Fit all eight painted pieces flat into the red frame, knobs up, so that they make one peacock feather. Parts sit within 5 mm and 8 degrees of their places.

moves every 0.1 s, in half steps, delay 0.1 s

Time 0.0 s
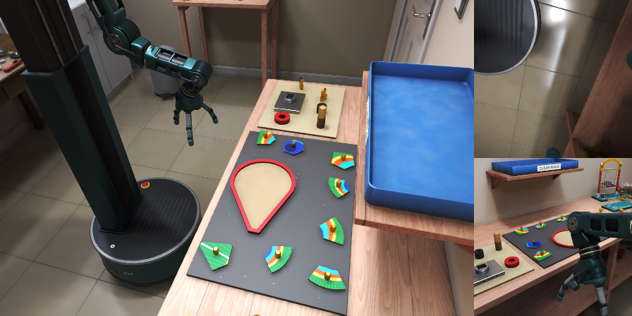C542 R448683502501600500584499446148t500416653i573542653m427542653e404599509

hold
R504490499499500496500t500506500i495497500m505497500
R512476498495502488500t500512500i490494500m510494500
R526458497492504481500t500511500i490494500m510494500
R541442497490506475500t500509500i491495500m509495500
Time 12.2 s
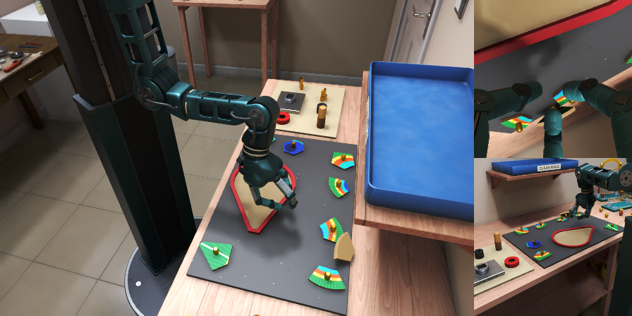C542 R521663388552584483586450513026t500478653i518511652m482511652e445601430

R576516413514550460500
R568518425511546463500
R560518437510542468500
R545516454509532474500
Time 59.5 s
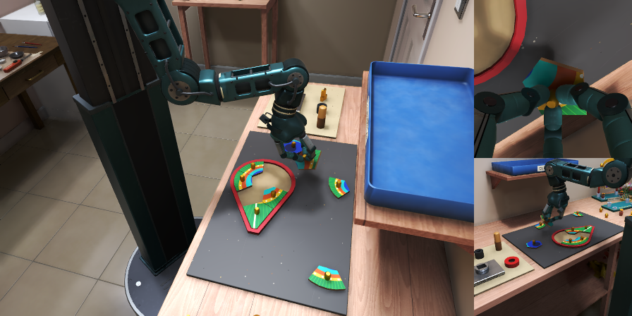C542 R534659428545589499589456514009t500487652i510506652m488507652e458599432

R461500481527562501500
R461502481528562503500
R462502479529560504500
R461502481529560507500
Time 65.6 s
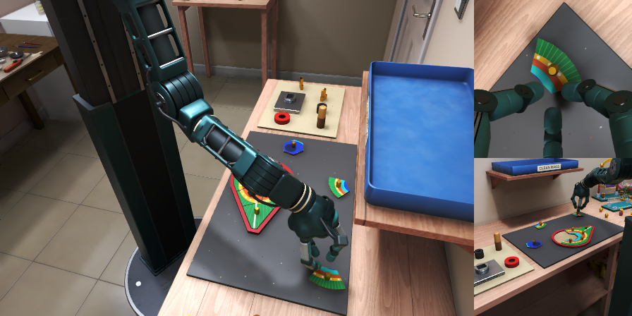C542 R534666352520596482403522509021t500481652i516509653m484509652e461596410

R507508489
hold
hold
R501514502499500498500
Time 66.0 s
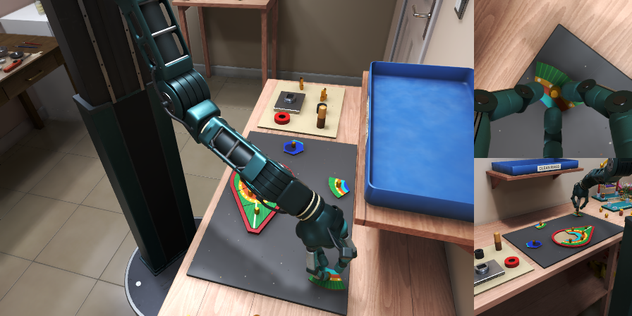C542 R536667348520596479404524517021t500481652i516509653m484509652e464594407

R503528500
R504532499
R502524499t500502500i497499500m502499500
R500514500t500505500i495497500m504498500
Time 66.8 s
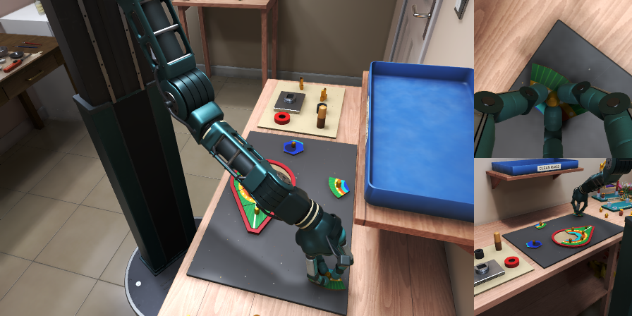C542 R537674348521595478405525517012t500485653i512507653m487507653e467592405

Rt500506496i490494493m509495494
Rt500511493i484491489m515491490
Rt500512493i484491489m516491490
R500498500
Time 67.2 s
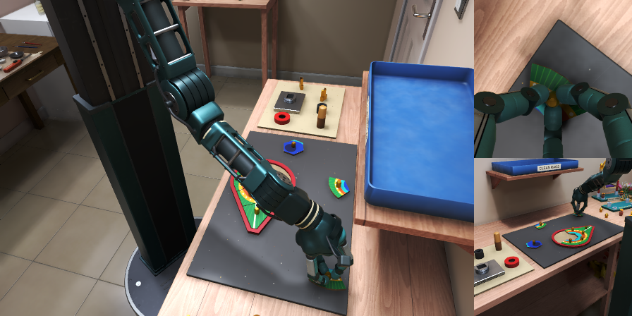C542 R537674348521595479404524517009t500487652i511506652m488507652e467592405

R500492500
R500484500t500511495i485491491
R500470503498498501500
R499460506498496501500
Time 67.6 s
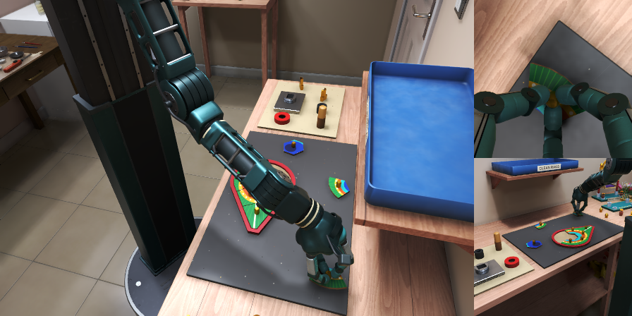C542 R537672348521595479405525517009t500487651i510506652m488507652e466593405

R495458519498488501500
R491464536498476501500
R485478560497460503500
R482490575494448505500
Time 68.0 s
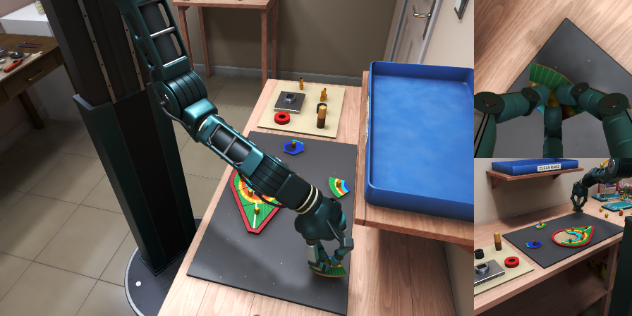C542 R536665352522595479403524508009t500487652i510506652m489507652e462596410

R479498588492440506500
R480498592489438506500
R478498596489436506500
R478498596489436506500
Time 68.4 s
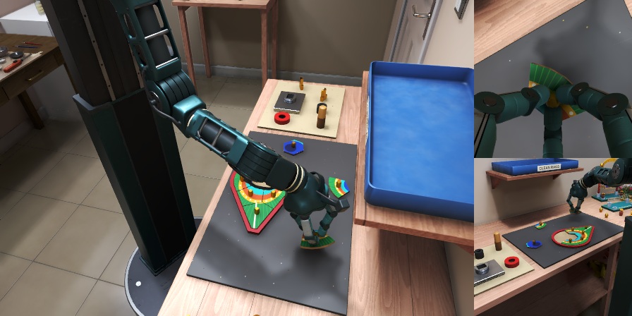C542 R532663369525595483407519468009t500487652i510506652m489507652e454599418

R480496595491436508500
R480498595494436508500
R480500592496436508500
R479502590499436508500
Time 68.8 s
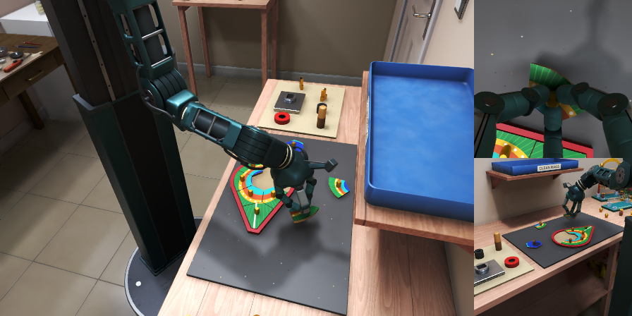C542 R528662389527595488431511429009t500487652i510506652m489507652e449600425

R482500588503436510500
R482500588509438511500
R484502581513442513500
R486506571515446511500
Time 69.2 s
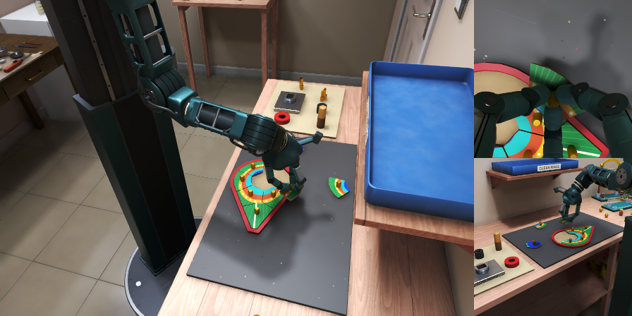C542 R523663408524597501468509406009t500487652i510506652m489507652e449600426

R490516557513456510500
R492528543512466508500
R496532527509478505500
R497528515505488503500
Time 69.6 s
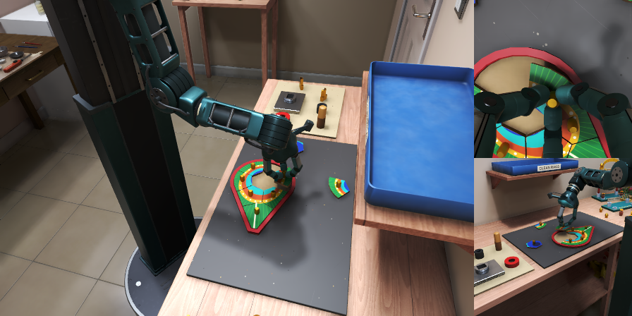C542 R520666421515598516499516401009t500487652i510506652m489507652e454600424

R498518507
hold
hold
hold
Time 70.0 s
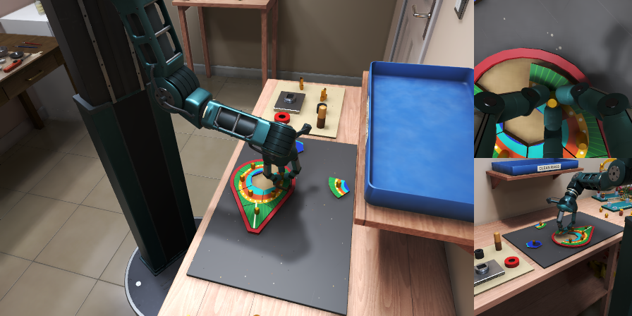C542 R520670423512597519504518402009t500487652i510506652m489507652e457599424

R502502499502500499500
R502506499503500497500
R502510499
R502512499
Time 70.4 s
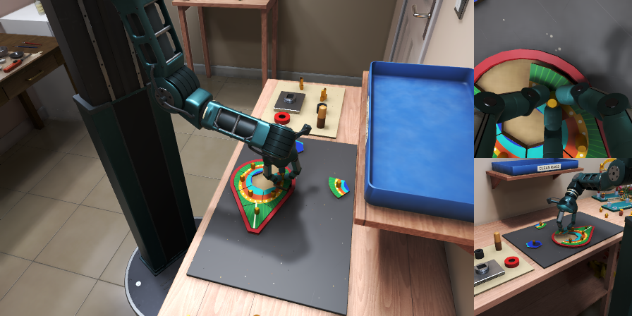C542 R520671423513597520505520402009t500487652i510506652m489507652e457599423

R503510497500502500500
R503508497500504500500t500508496i488494494m512493494
R503506497t500503499i496498498m504498498
Rt500499500i501500500m499500500
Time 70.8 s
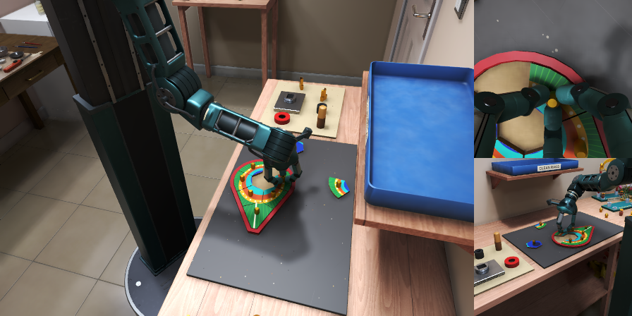C542 R521673422514597520503520402009t500487652i511506652m488507652e458599423

R499500498t500499500
R499498498t500498500i501501500m499501500
R500498500t500498500i502501500m498501500
Rt500497499i503502499m497502499
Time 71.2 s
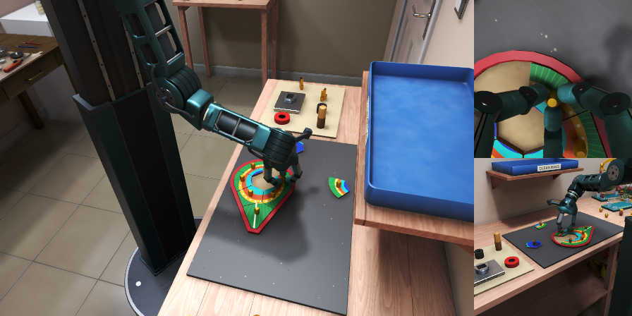C542 R521672422514597520503520402014t500485652i512507653m486508652e458599423

Rt500498500m498501500
Ri503502500
R500498500t500499501m499501501
R500488500
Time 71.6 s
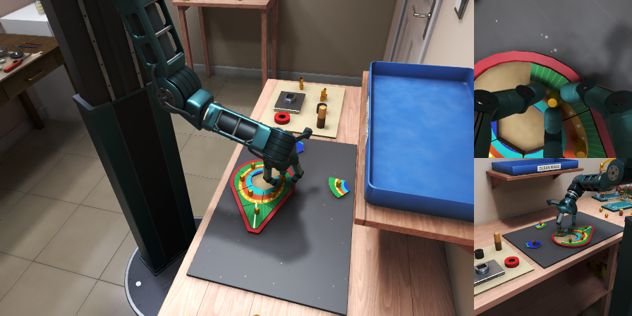C542 R521672422514597520503520402019t500482652i516509652m484509652e458599423

R500478500t500499500
R500470500
R503468500499502498500
R512476498495510497500
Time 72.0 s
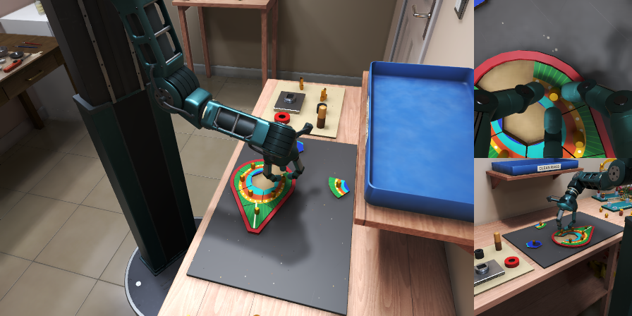C542 R521668422514597520503519402021t500481652i516509652m484509653e457599423

R524490498489518493500
R541500497485530489500
R559500493484540484500
R573498488490550485500
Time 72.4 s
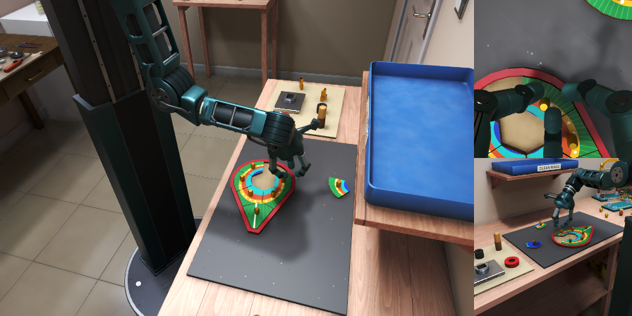C542 R527666421522597509488512401021t500481652i516509652m484509653e454600425

R583498488500554487500
R588500487509554492500
R588500484517552496500
R581500485521546501500
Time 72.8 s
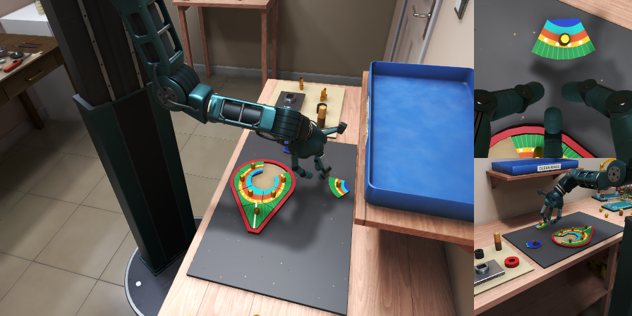C542 R544666418529596500453515413021t500481652i516509652m484509653e457599425

R567500486520540502500
R548506492514528501500
R529512494508518501500
R513508497
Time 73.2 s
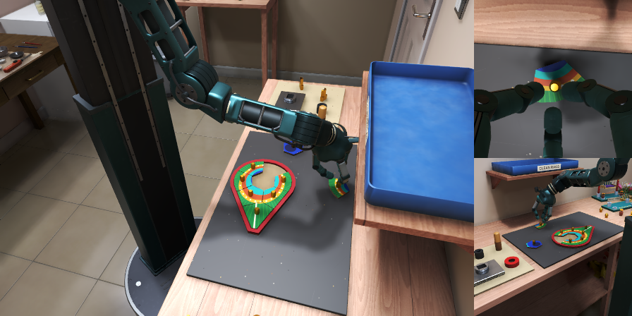C542 R557667416529596505433524430021t500481652i516509652m484509653e468596422

hold
R500500500
hold
R500502500
R500514500
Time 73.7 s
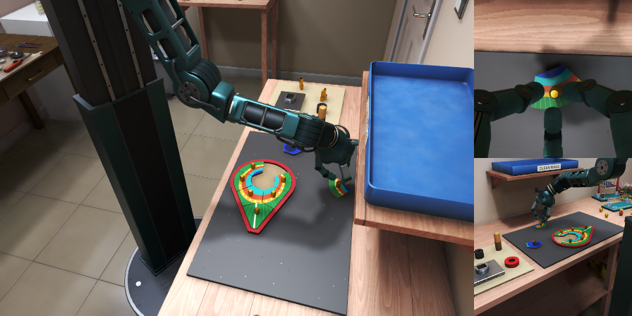C542 R558667416529596505431524431021t500481652i516509652m484509653e470595421

R500528503499500498500
R500530503
R498524501t500502500i498499500m503498500
R500514500t500504500i496498500m505497500
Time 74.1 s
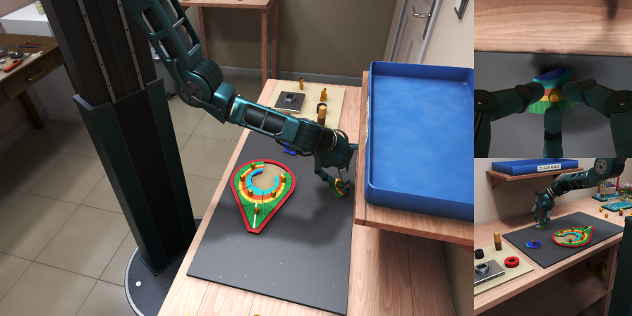C542 R558672416529596505432524431021t500481652i516509652m484509653e472595421

R500508500t500504500
Rt500504500i496498500m505497499
Rt500504500i496498500m505497499
Rt500501500i499499500m502499499
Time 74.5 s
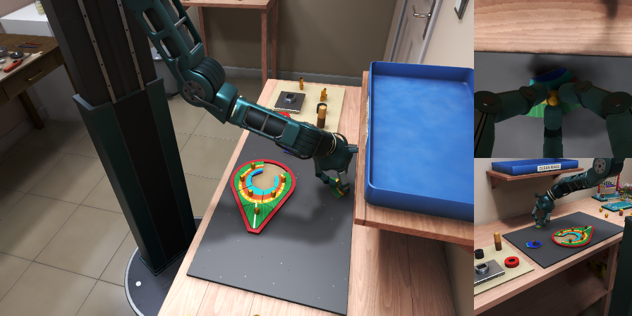C542 R558674416529595504432524431012t500485653i513508653m488507653e473594421

Rt500505497i493496496m507496496
R500502500t500510495i487492492m513492492
Rt500512493i484491489m516491489
Ri485491490m516491490
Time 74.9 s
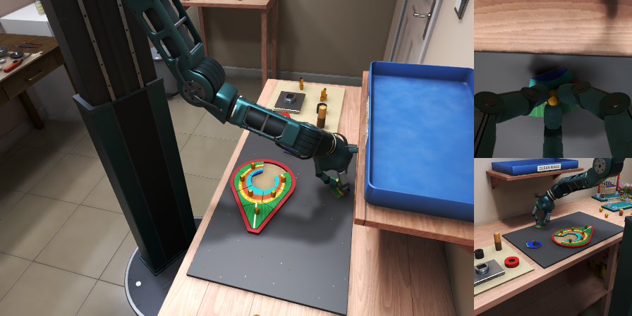C542 R558674416529596504432524431009t500487652i512507652m490506652e473594421

R500498500
R499492498m515492491
R499484498
R500470500500498500500
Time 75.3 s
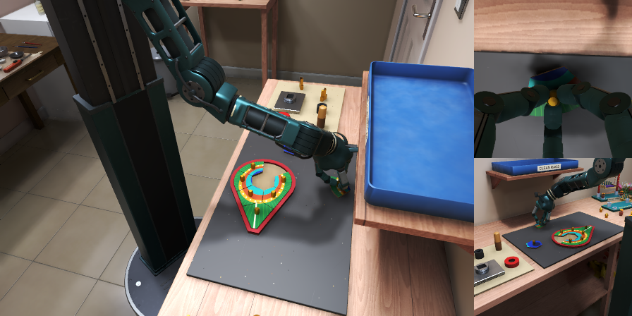C542 R558673416529595504432524431009t500487651i512507651m490506652e473594421

R498460501500496500500
R494458502496488498500
R490462503490478498500
R485474507485462497500
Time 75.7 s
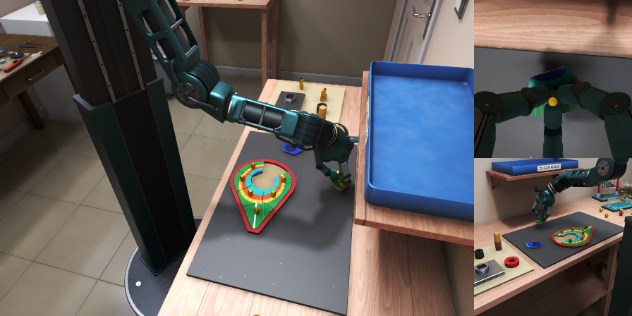C542 R557665416530595504436523427009t500487651i512507651m490506652e469595422

R481486511480452498500
R478492511476444496500
R476494512476440496500
R476494512476440496500
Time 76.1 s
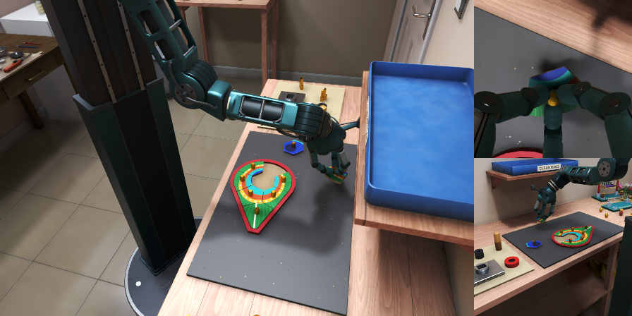C542 R553662418532595501466512407009t500487651i512507651m490506652e468596422

R476494512476440496500
R473496512475440495500
R475498513475440495500
R475498513475440498500
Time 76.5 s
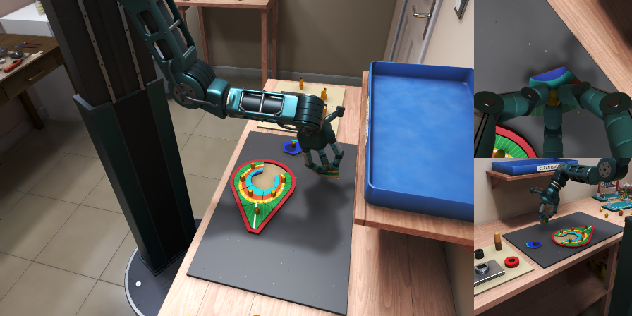C542 R548661421535594498509495401009t500487651i512507651m490506652e467596423

R475500510475440498500
R475498510473440496500
R475498510473440496500
R476496512473440496500
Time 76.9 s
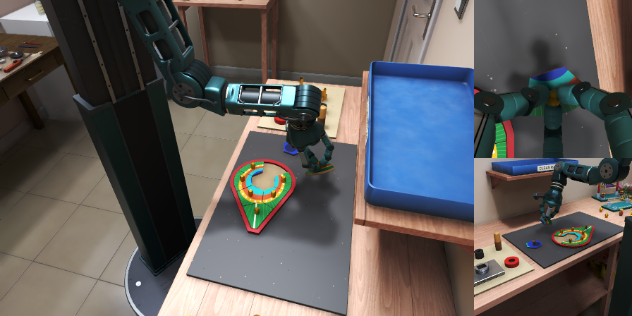C542 R543661423539592497549476416009t500487651i512507651m490506652e465597425

R473498512475442498500
R473498512475442498500
R475498510472442497500
R476498512472440497500
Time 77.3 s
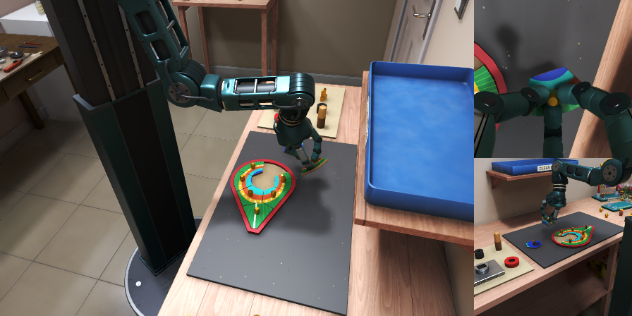C542 R538660425543590497577462449009t500487651i512507651m490506652e462598428

R476498512472440500500
R476498512472442500500
R476500512470442502500
R476502512470442504500
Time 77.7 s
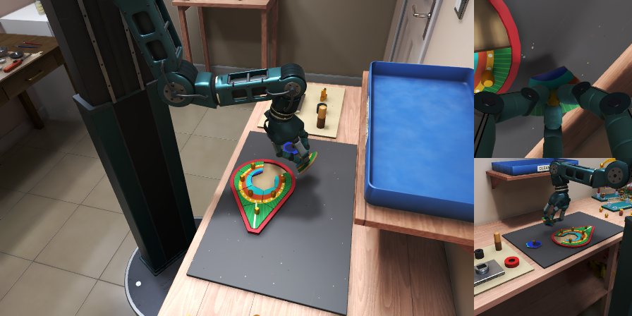C542 R533660428545589497589455493009t500487651i512507651m490506652e458599431

R476502512471442509500
R476502512472442510500
R476504512472442513500
R478502511473444515500
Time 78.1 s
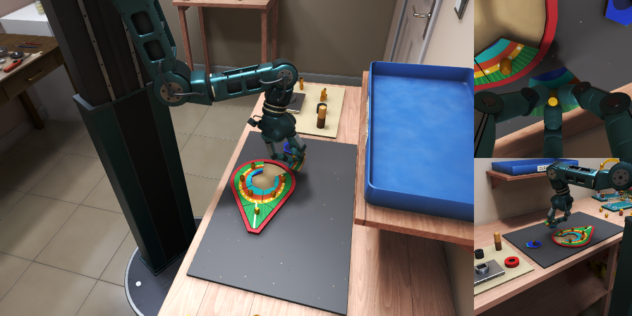C542 R528660430541591497585464539009t500487651i512507651m490506652e454600433

R478500511473444515500
R479498512474444516500
R479500512475444520500
R481500511479446528500
